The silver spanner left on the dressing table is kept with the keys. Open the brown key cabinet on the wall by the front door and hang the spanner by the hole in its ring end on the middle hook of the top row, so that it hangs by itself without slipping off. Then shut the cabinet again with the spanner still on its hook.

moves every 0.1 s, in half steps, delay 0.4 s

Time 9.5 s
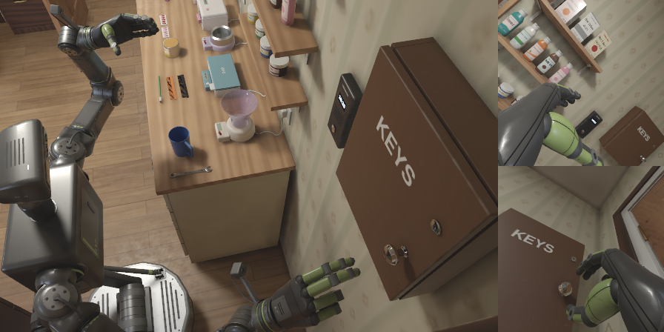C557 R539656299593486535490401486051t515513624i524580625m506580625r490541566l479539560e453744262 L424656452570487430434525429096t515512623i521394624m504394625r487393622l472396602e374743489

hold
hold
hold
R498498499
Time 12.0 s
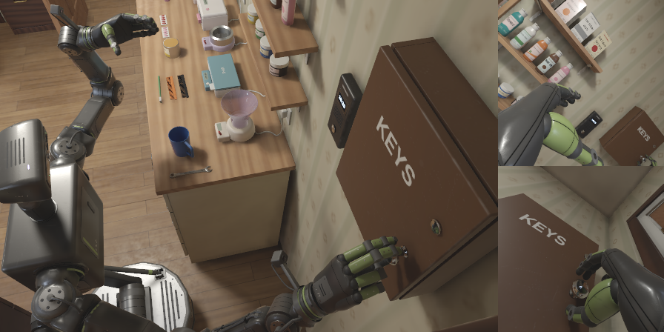C557 R555650305593482532483402495051t515513624i524580625m506580625r490541566l479539560e461733277 L424656453570487430434525429096t515512623i521394624m504394625r487393622l472396602e373743489

Rt500513500i500488500m500488500
Ri500488500m500488500
Rt500511500i500488500m500488500
Rt500508500i500498500m500501500
Rt501507498i499496498m500495497r500500499l500500499
Rt502518494i498491497m500490495r500500497l501500497 L499498497
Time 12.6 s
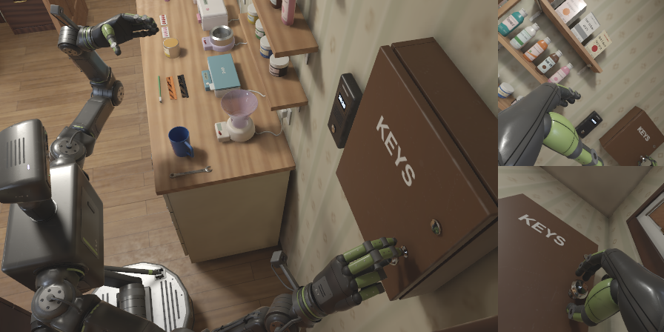C557 R555650305593482532483402495042t515518624i524575625m506575625r490541566l479539560e461733277 L424656453570487430434525429096t515512623i521394624m504394625r487393622l472396602e373743489

Ri498489496m500487495
Rt502518494i499488497r500500497l501501497
Rr500500497l501500497
Rt502521494i499488497m500487496l500500498
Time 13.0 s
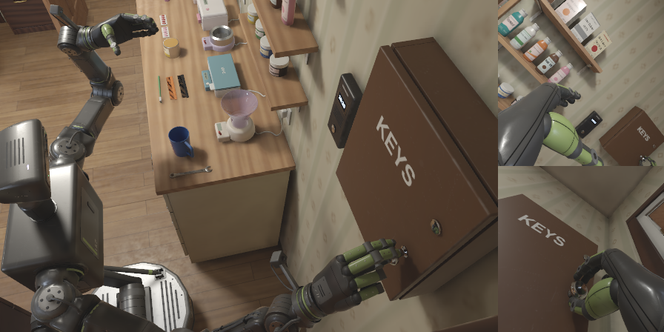C557 R555650305593482532483402495028t515526624i524569625m506571625r490541566l478539559e461733277 L424656453570487430434525429096t515512623i521394624m504394625r487393622l472396602e373743489

Rt502523492i498486496m499485495r500500497l500500498
Rt502525491l500500498
Rr500501497l500501498
Rr500501497l500501498
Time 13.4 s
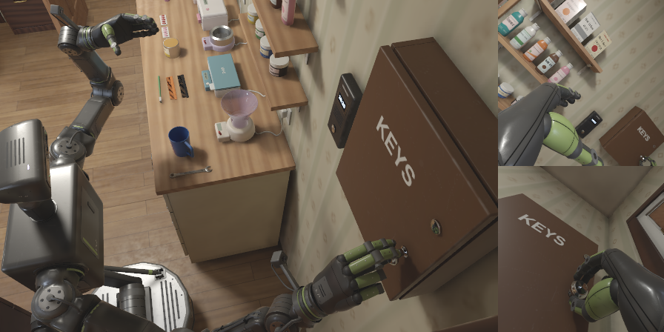C557 R555650305593482532483402495027t515527623i524568625m506570625r490540561l479540555e461733277 L424656452570487430434525429096t515512623i521394624m504394625r487393622l472396602e373743489

R492498497t502522493i498487496m500487495
R489498496502502501500t503525491i498486496m500485494r500501498l500501499
R482498496502504501500l500501499
R473498497500504500500r500501499
R463498495500506500500r499501499
R455498496501510498500
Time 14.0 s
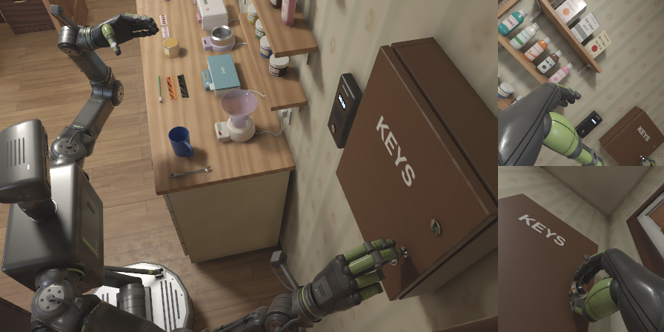C557 R555650305593482532483402495026t515527623i524567625m505569625r490541557l478541552e461733277 L424656452570487430434525429096t515512623i521394624m504394625r487393622l472396602e373743489

R441498500501514498500
R429498502500516500500t503522492i498487496m500487495r500501500
R418496509500518500500t502520494i498489497m500488496e485530476
R412496515500520500500t502516495i498490497m501490497e489524483
